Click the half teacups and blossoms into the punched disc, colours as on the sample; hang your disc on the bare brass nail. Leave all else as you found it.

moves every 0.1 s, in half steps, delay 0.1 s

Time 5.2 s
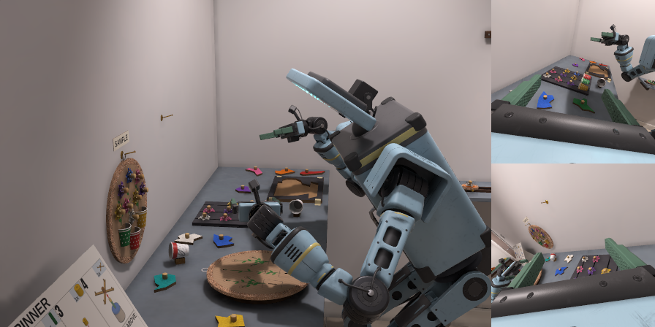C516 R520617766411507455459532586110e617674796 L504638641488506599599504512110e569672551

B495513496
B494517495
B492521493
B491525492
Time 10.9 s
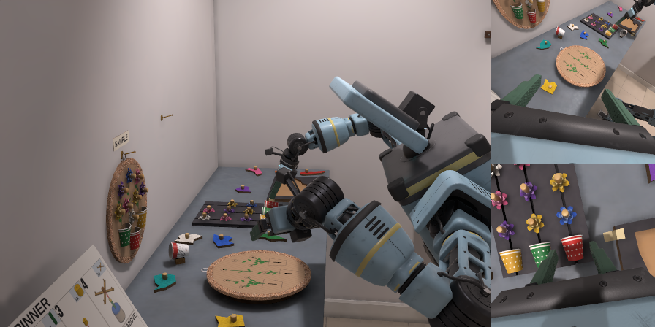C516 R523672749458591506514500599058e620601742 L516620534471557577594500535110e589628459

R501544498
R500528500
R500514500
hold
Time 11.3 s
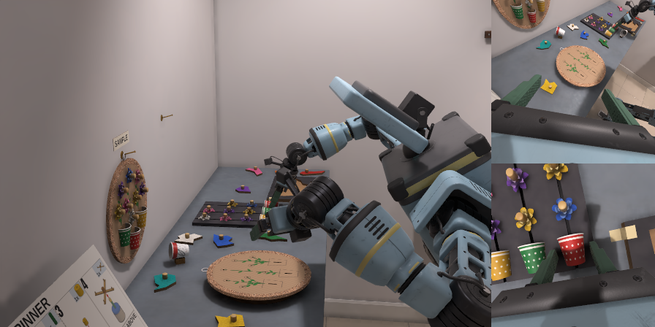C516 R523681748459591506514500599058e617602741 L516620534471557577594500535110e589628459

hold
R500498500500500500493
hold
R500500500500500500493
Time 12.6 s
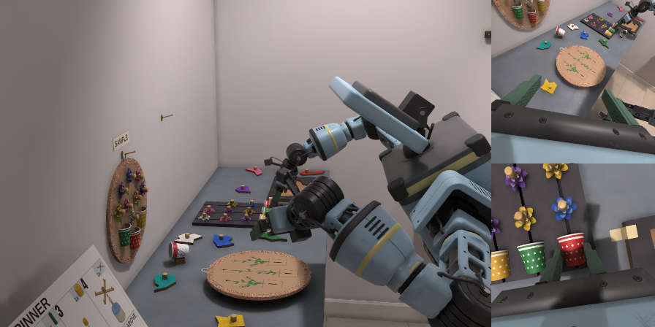C516 R523681748459591506514500599037e617602741 L516620534471557577594500535110e589628459

R498434491
R500420479
R501430448500500500500
R501448419e506474493
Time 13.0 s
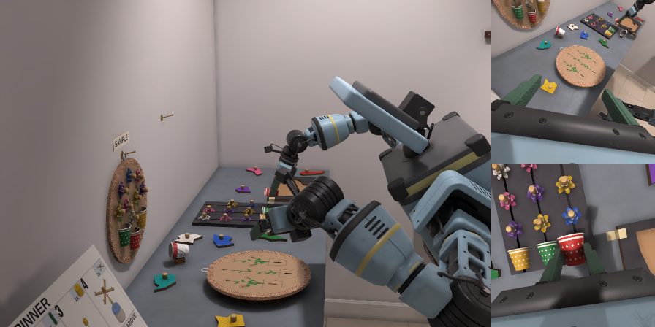C516 R523666745459591506514500599037e620598741 L516620534471557577594500535110e589628459

R502468404
R502484396
R502494396
R500498396
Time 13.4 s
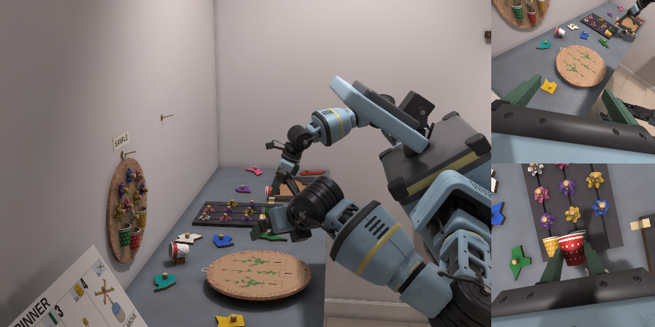C516 R523660724459591507514499599037e619591739 L516620534471557577594500535110e589627459

R501500394
R503500394
R503498394
R503500394
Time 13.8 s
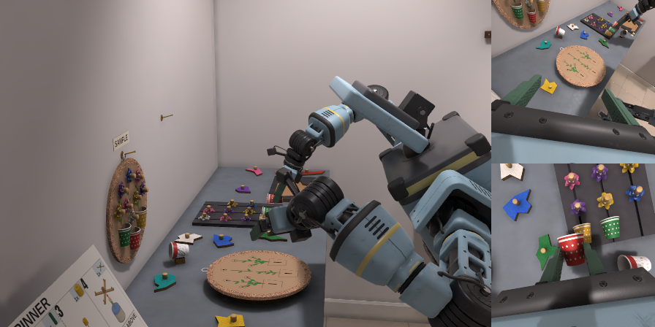C516 R524660701459591507514499599037e611583732 L516620534471557577594500535110e589627459

R503500394498502501500e448474457
R502500396e447498469
R502500396e440518476
R500500396e435526474
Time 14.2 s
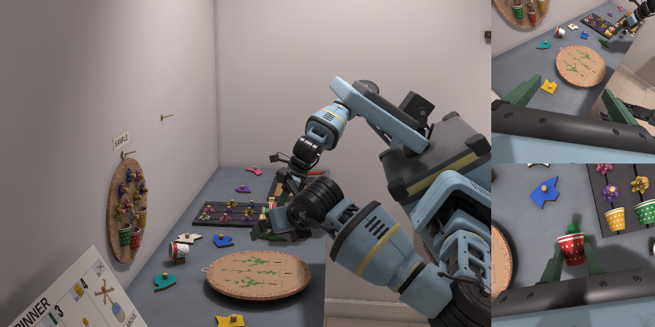C516 R525660677459591507515500599037e599577723 L516620534471557577594500535110e589628459

R502500396e432530469
R501500398e431532465
R501500419e445530469
R500500444e459526475
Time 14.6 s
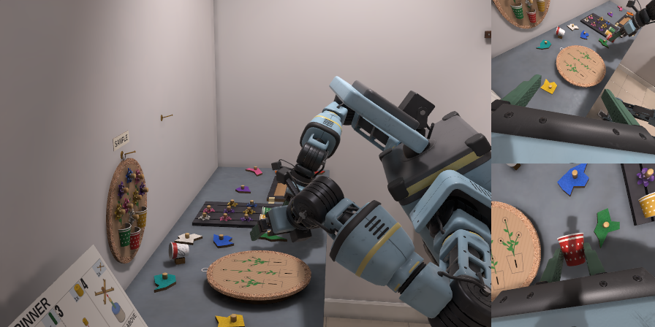C516 R525660655459591507515500599037e585583716 L516620534471557577594500535110e589627459

R501500454e465536485
R501500454e456574493
R499502460e452618500
R499500477500502500500e463618504
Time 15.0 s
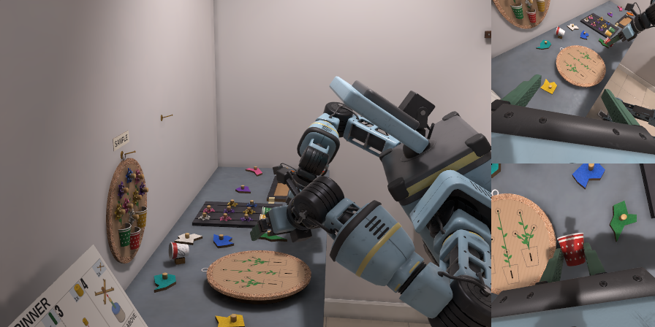C516 R526660644459591506515500599037e575593713 L516620534471557577594500535110e589627459

Re484568504
hold
hold
hold
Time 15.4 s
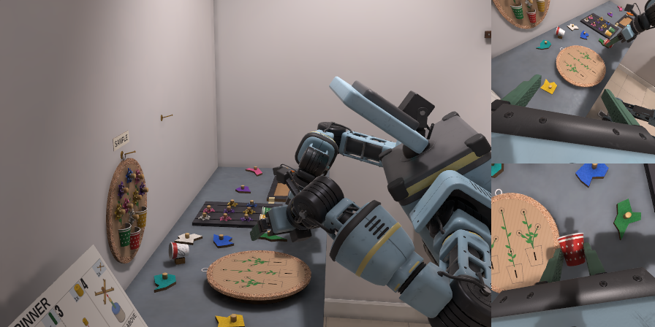C516 R526659643459591506516500599037e571609713 L516620534471557577594500535110e589627459

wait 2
B500504500
B500509500
B500515500
B500521500
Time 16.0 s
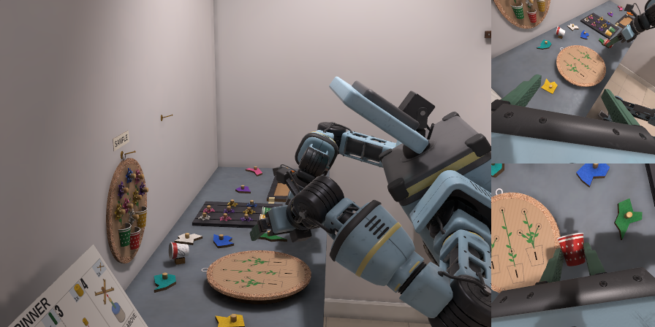C516 R525660641459591506516500599037e571609712 L516620533471557577594500535110e589627457

B500525500
B500528500
B500532501
B500534501
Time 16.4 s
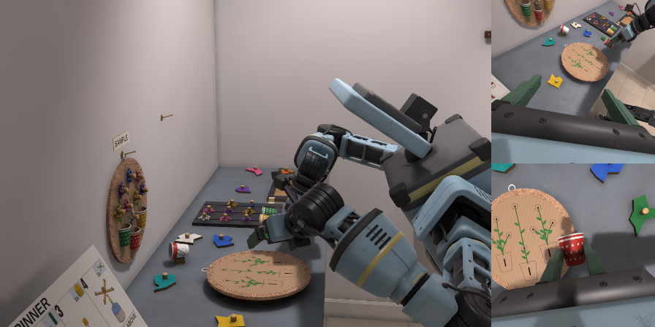C516 R524660631459591506516500599037e569609701 L514620522471557577594500535110e587627447

B500535500
B500536500
B500536500
B500535500
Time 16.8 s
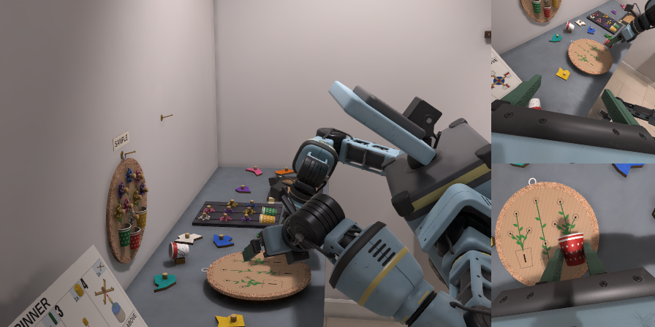C516 R521660615459591506516500599037e566609686 L511620507471557577594500535110e585627432

B500532500
B500529500
B500526500
B500522500
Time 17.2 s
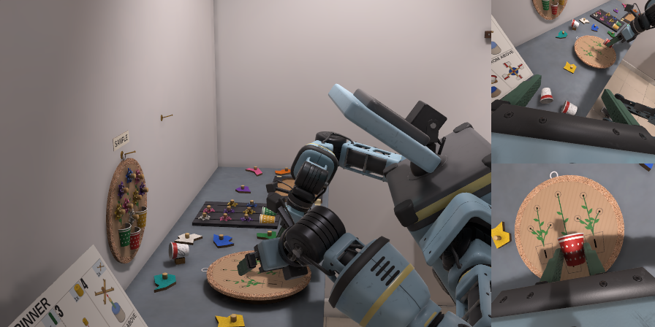C516 R519659601459591507516500599037e564609672 L509620492471557577594500535110e583627417

B500517501
B500511501
B500506500
hold
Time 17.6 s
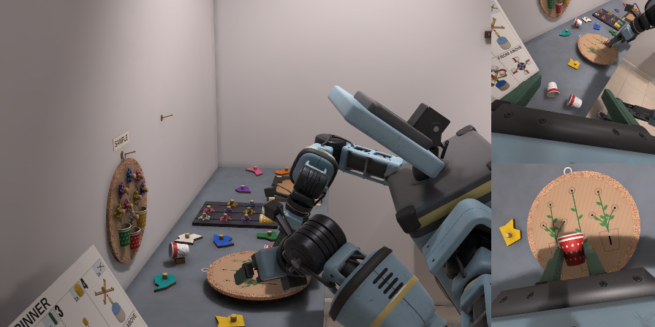C516 R517659593459591507516500599037e562609664 L508620484471557577593499536110e582627410

hold
hold
hold
hold
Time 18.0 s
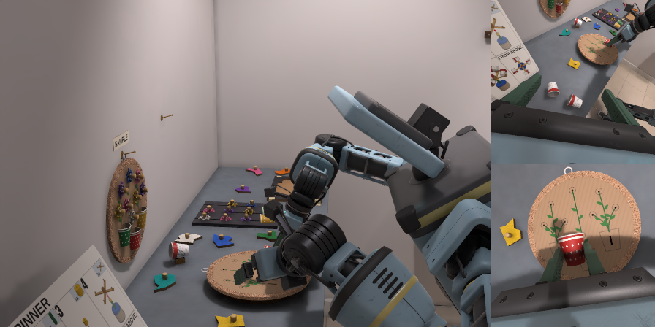C516 R517660593459591506516500599037e562609664 L508620484471557577593500536110e582627409

R511506505
R525514514
R537524522
R543532525500502500500
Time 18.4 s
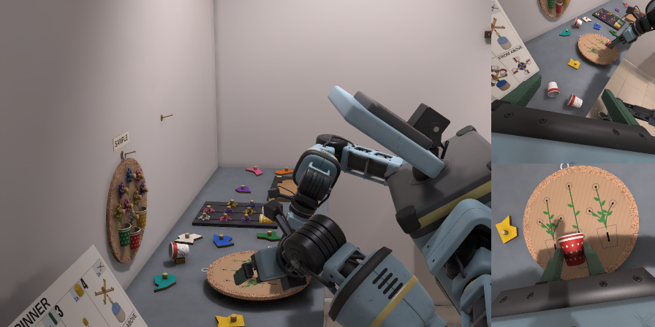C516 R521662595459591506516500599037e564609665 L508620484471557577593500535110e582627409

R532532518
R518526510e507520511
R508516502
hold
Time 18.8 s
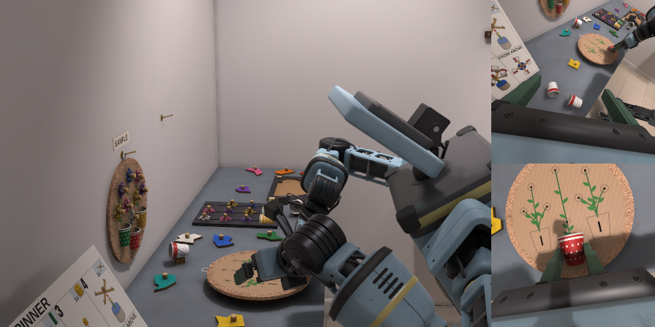C516 R527668598459591507517500599037e567613670 L508620484471557577593500536110e582627409

hold
hold
R501506498
R501514496500498500500
R502518494502498501500
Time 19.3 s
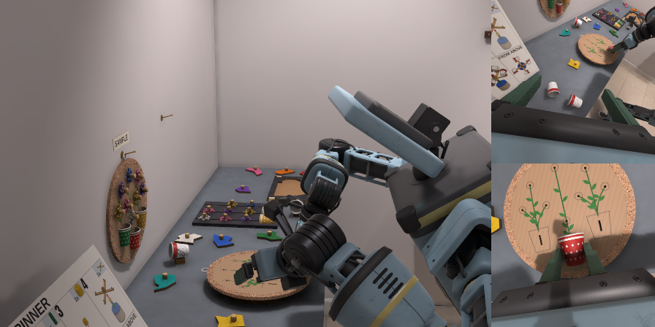C516 R527669598459591507516500599038e567614670 L508620484471557577593500536110e582627409

R502516494502498501500
hold
R500502500
hold
